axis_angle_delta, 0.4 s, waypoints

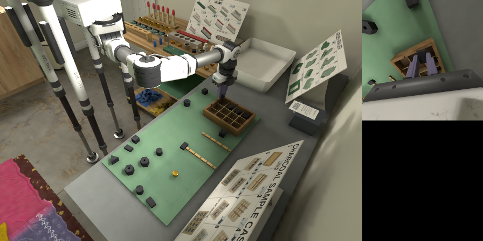R 721 201 892, 0 0 -100, 38 92 0, 19. Base. Camera 995 -563 1526, -38 58 -72, 82 56 2

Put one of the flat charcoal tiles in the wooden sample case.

position: 1.6 0.6 -1.6; rotation: 0.00 -0.03 1.00 12.7; gripper: 0.0
base: 0.0 0.0 0.0
